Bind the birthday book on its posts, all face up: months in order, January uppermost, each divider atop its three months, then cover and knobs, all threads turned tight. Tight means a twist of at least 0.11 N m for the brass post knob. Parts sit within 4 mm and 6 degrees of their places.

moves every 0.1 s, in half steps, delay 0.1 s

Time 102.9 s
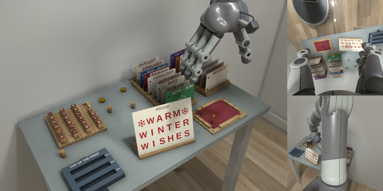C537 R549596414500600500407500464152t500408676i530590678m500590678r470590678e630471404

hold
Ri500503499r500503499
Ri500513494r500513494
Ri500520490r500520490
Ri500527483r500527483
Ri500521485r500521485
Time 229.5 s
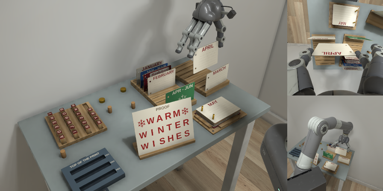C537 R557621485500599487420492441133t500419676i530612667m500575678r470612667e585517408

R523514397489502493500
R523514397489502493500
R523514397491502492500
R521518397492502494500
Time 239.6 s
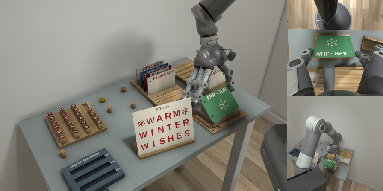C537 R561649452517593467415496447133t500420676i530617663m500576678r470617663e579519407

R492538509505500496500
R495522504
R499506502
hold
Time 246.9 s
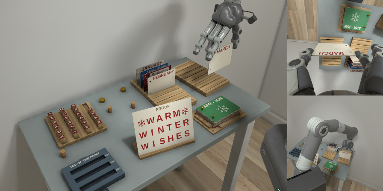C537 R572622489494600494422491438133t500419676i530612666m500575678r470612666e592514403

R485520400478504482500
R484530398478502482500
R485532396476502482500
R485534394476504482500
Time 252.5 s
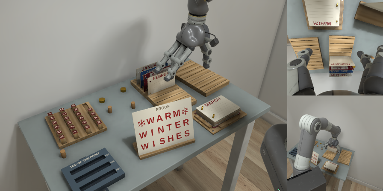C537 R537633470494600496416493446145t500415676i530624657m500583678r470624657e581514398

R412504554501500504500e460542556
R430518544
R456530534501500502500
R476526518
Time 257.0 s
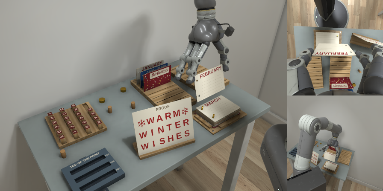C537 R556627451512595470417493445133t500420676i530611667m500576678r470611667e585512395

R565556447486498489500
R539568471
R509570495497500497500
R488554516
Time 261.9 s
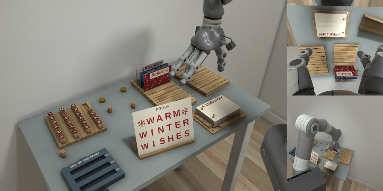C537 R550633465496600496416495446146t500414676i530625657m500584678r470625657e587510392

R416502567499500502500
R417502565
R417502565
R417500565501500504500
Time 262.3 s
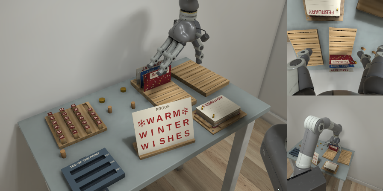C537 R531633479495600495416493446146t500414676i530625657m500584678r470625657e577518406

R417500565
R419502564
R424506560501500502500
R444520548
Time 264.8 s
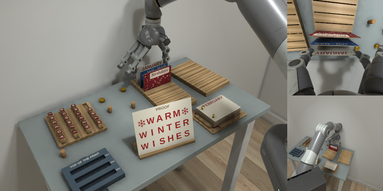C537 R504649502493600495417492445133t500421675i530625657m500577677r470625657e559544428

Ri500496503m500493502r500496504
Rt500500501i500495504m500491502r500493506
Rt500503501i500495504m500494501r500492506
Rt500504501i500493506r500495504
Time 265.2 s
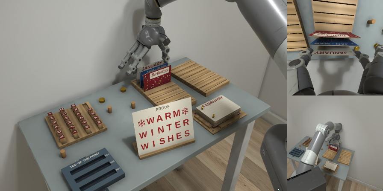C537 R503648502493600495417492445133t500418676i530620661m500575678r470619662e559544428

Ri500493505r500496503
Ri500496503r500496503
R502498499
R502478499i500498501
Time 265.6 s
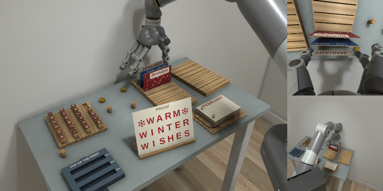C537 R504648502493600495417492445133t500419676i530614666m500575678r470613666e559544428

R500452500
R500424500
R499406498
R503396497
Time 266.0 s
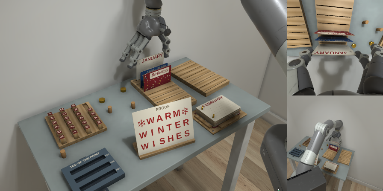C537 R504636502493600496417492445133t500419676i530611667m500575678r470612667e560541426

R510400491498500499500
R534436467493498496500
R560476444489498493500
R573502432489498491500
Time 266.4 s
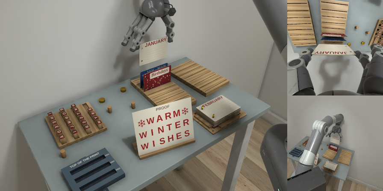C537 R509619497495600493417491445133t500419676i530611667m500575678r470612667e564534421

R578512426486500489500
R578518426486500489500
R579518428486498489500
R576518427486498489500
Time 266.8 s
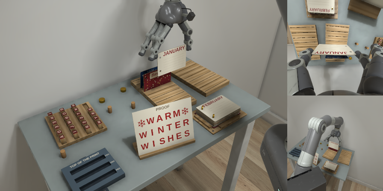C537 R526621481501599484417492445133t500419676i530611667m500575678r470612667e572524412

R576518427486498489500
R578518426486498489500
R578518426486500489500
R578518426486500489500
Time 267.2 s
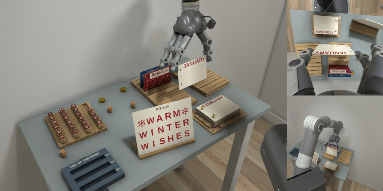C537 R543625465508597476417493444133t500419676i530611667m500575678r470612667e578517403

R578518426484498490500
R578518426484498490500
R575522429486500489500
R566538436489498491500
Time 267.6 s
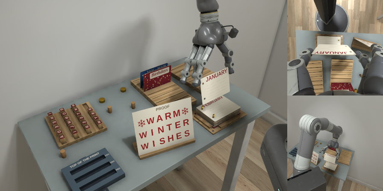C537 R559628449514593467417493445133t500419676i530611667m500575678r470612667e584512396

R553558448489498493500
R530566474
R506564498
R489546518499502498500
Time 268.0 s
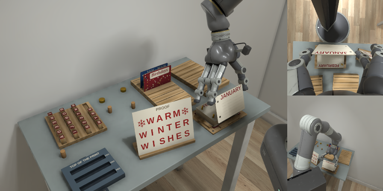C537 R569641440518590462417493444133t500419676i530611667m500575678r470612667e585513397

R478530530501502498500
R473524535501502498500
R475524535503504497500
R477528534503504497500
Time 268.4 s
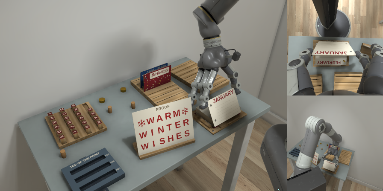C537 R564648447520590461416495446133t500419676i530611667m500575678r470612667e580518406

R476532532503504497500
R479534527505502496500
R484532522505502496500
R491518511
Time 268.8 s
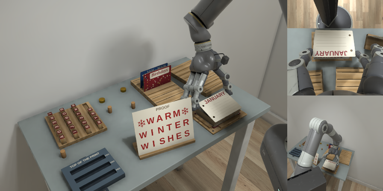C537 R559655453522590463415499448133t500419676i530611667m500575678r470612667e574524413

hold
hold
hold
R505504509499498502500
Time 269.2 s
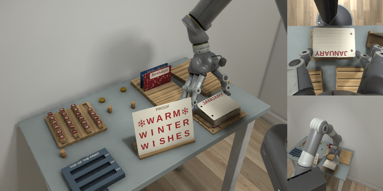C537 R559656454522591464414500448133t500419676i530611667m500575678r470612667e573525414

R510506518499496502500
R508506514
R503506503
R500506500
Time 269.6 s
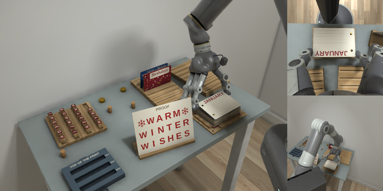C537 R560658457521591463415498447133t500419676i530611667m500575678r470612667e573526416

R500508500
R500514500
R500516500m500497501
R500510500t500501500m500499500
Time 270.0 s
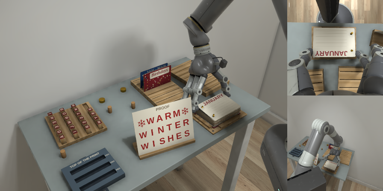C537 R560660457521591463415498447133t500419676i530611667m500575678r470612667e572527417

Rt500499500m500501500
Rt500497500m500502500
Rt500496500m500503500
Rt500496500m500504500
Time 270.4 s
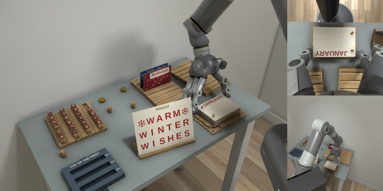C537 R560661457521591463415498447137t500417676i530611667m500577678r470612667e572528418

Ri500506496m500506500r500506496
Rt500499500i500510493r500509493
Ri500510492r500509493
Ri500507494
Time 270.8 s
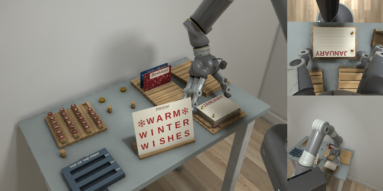C537 R560661457521591463415498447146t500414676i530619662m500583678r470619662e572528418

Rr500505496
Rr500504496
hold
Rt500501500i500501499r500503497
Rr500503497
R500496500
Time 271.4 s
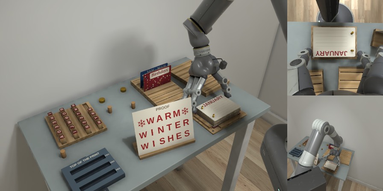C537 R560661457521591463415499447146t500414676i530624657m500584678r470621660e572528418

R502482499506500505500
R501462498514500511500r500503497
R503440497522500516500
R501426498527502521500
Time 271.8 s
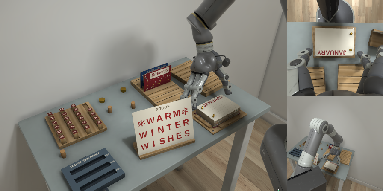C537 R560655457516594470415498447146t500415676i530624657m500584678r470620661e575524413

R499420498530502522500r500503497
R491422505527500521500
R466434525522500518500r500503497
R439452546517500514500r500506494
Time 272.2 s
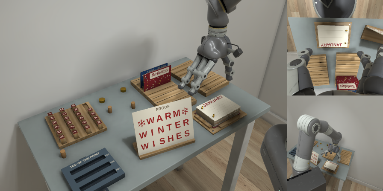C537 R558638458500600491416495446146t500415676i530624657m500584678r470618663e587511393

R419474558509500508500
R412492562
R410500563499500502500
R413502564
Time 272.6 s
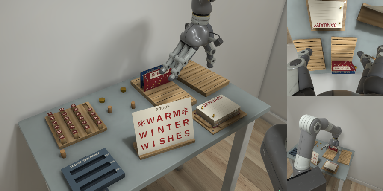C537 R540633471495600496416494446146t500415676i530624657m500584678r470619662e584513396

R413500564501500504500
R411500565501500504500
R413502564
R416506561501500502500
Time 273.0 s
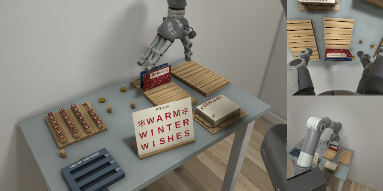C537 R521633485494600495416492447146t500415676i530624657m500584678r470619662e573522409

R435518549
R458530536501498504500
R481526520
R494514508501500502500
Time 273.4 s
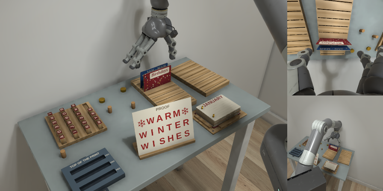C537 R509638495493600495416491446146t500415676i530624657m500584678r470619662e564533420

R499506502
R500506500
hold
R500500500
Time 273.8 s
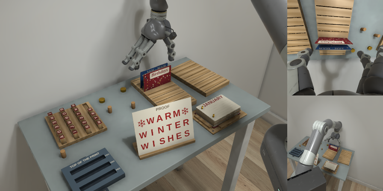C537 R508640495493600495416491446146t500415676i530624657m500584678r470619662e563535421

hold
hold
R500518500
R500534500
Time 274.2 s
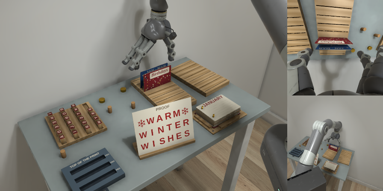C537 R508640495492600495416491446146t500415676i530624657m500584678r470619662e563535421

R498542501
R499538502502498499500
R500524500
hold
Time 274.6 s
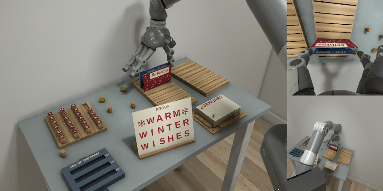C537 R508648496493600495417491445146t500415676i530624657m500584678r470619662e562538423

hold
R500498500t500504500m500495500
Rt500512500m500488500
Rm500488500
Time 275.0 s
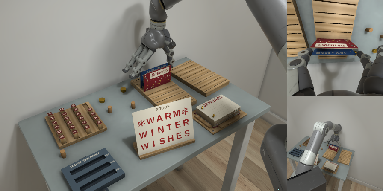C537 R508649496493600496417492445140t500417676i530624657m500580678r470619662e562538423

Rt500500501i500499501m500498501r500505495
Rt500498501i500495505m500497502r500503498
Rt500501501i500493506m500494502r500501499
Rt500504500i500493506r500499500
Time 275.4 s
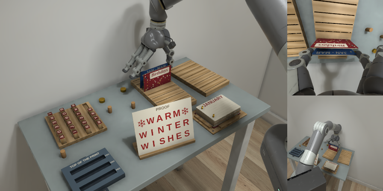C537 R508649496493600496417492445135t500419676i530622659m500577678r470620661e562538423

Ri500496503r500498502
Ri500496503r500495504
R500496500r500494504
R500478500i500497502r500497502
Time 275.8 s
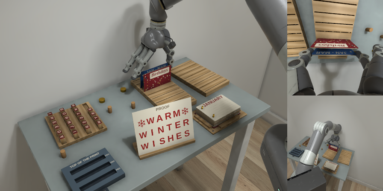C537 R508649496493600496417492445133t500420676i530616664m500576678r470616664e562538423

R500454500i500497502r500498501
R500428500r500498501
R500410500
R501400498
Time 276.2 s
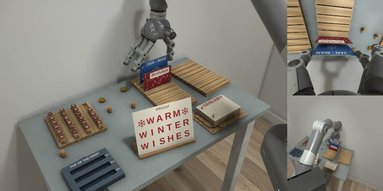C537 R508637496493600496417491445133t500420676i530613666m500576678r470612667e563535421

R508404493498500499500
R529434472493500496500
R554468450489500493500
R569496437487498491500
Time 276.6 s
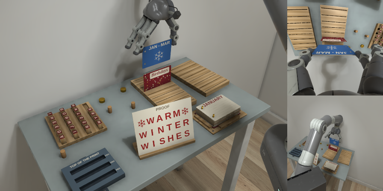C537 R512619492494600493417491446133t500420676i530613666m500576678r470611667e567529416

R573510432486498489500
R575518431486498489500
R575520431486498489500
R577520431486498489500
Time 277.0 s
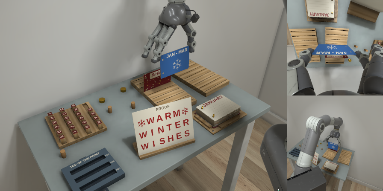C537 R528621477501599484417492445133t500420676i530613667m500576678r470611667e574521408

R575520431486498489500
R576518433484500488500
R577518431484500488500
R577520431486498489500
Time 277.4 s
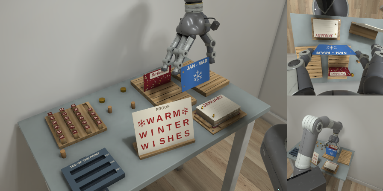C537 R545625462508596475417493445133t500420676i530613667m500576678r470611667e580515401

R575518431486498489500
R575520431486498489500
R572526434486498489500
R559546447489500491500
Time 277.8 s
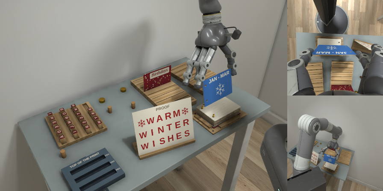C537 R561629447515593466417493444133t500420676i530613667m500576678r470611667e585512395

R542566464492500494500
R519568486494500495500
R499556504
R484536522
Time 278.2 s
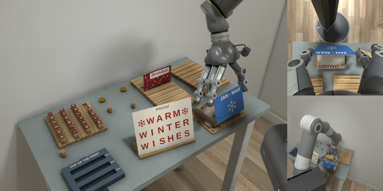C537 R569642440519590461417494445133t500420676i530613667m500576678r470611667e584513398

R476522532502502499500
R475520535502504499500
R476526532501504498500e484522538
R478530530503504497500
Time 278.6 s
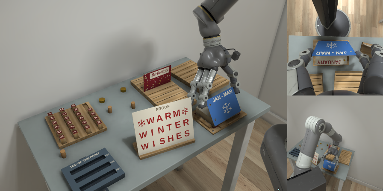C537 R564648447519590461416495446133t500420676i530613667m500576678r470611667e579518406

R480534529505502496500
R480534525505502496500
R484530522503502497500
R491518513
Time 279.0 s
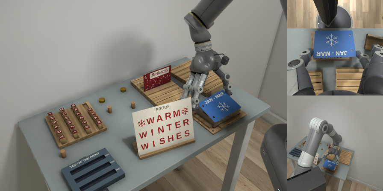C537 R559655453521590463415499448133t500420676i530613667m500576678r470611667e575523413

hold
hold
hold
R507502508
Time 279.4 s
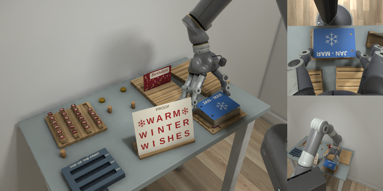C537 R559657454521591463414499448133t500420676i530613667m500576678r470611667e573525415

R513506517
R510508514
R504506505
R500506500501500498500
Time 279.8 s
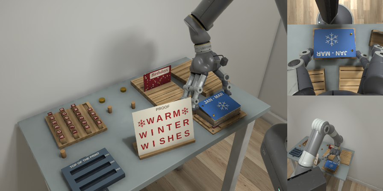C537 R561658457521591463414499448133t500420676i530613667m500576678r470611667e574526417

R500508500
R500512500
R500512500t500502501m500497501
Rt500501500m500499500
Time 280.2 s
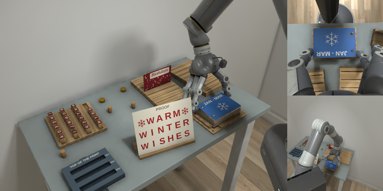C537 R561660457522590464414500448133t500420676i530613667m500576678r470611667e573527417

R499502498t500499500m500501500
Rt500498500m500502500
Rt500496500m500503500
Rt500495500m500504500
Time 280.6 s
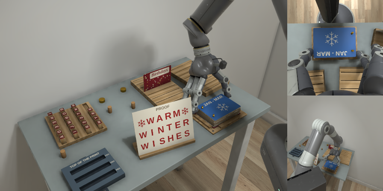C537 R560660456522591464414500448137t500418676i530613667m500578678r470611667e572527418

Ri500506496m500504500r500506496
Ri500509493m500503500r500510493
Ri500509493r500510492
Rr500507494
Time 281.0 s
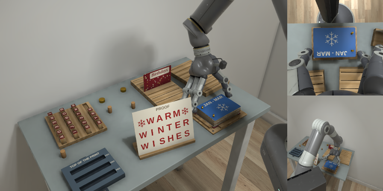C537 R560660456522591464414500448146t500414676i530619662m500583678r470618662e572527418

Ri500505496r500504496
Ri500503497r500503498
hold
Ri500503497
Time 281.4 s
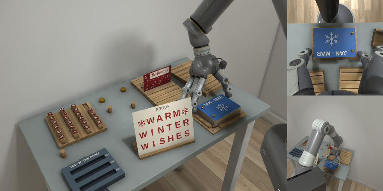C537 R560660456522591464414500448146t500414676i530622659m500583678r470625657e573527418

hold
R500498500501500502500
R502484499506500505500
R502464499514500511500i500504496
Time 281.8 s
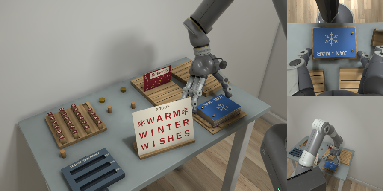C537 R560660456521591464414500448146t500414676i530622660m500583678r470625657e573527418

R503444497520500517500
R503432495525500520500
R501426498527498521500i500503497
R492426502527498521500
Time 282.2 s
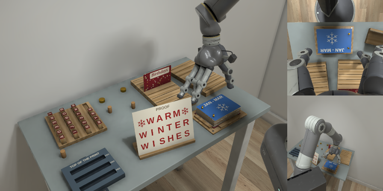C537 R561647456509598480415497448146t500414676i530622660m500583678r470625657e581516404

R470434517522500518500
R446446535517500516500
R425468550512498511500i500503497
R415488557
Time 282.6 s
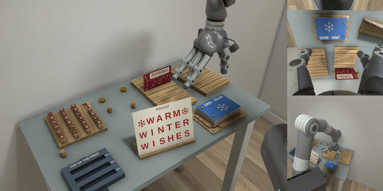C537 R552634462496600496416495447146t500414676i530621660m500583678r470625657e589509390

R414500560499500502500
R414502560i500503497
R413500558
R413500558501500504500i500503497
